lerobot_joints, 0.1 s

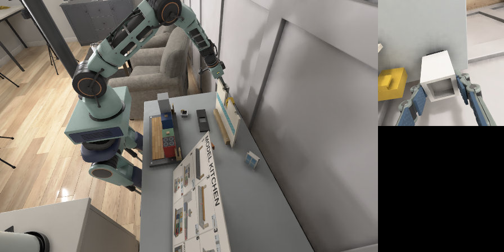R joints -7 53 27 92 -68 31 76, 635 241 78, 42 2 -91, -4 100 0, 53. Torso joints 400. Base. Camera 314 -602 698, 7 68 -73, 99 -16 -5
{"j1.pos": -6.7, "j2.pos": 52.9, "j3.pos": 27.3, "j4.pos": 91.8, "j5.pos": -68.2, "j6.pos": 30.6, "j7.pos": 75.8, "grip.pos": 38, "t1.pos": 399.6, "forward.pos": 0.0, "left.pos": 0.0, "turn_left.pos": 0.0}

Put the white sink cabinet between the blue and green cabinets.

{"j1.pos": -3.2, "j2.pos": 49.8, "j3.pos": 31.5, "j4.pos": 93.5, "j5.pos": -66.1, "j6.pos": 32.4, "j7.pos": 70.4, "grip.pos": 32, "t1.pos": 399.1, "forward.pos": -0.2, "left.pos": 0.0, "turn_left.pos": 0.0}
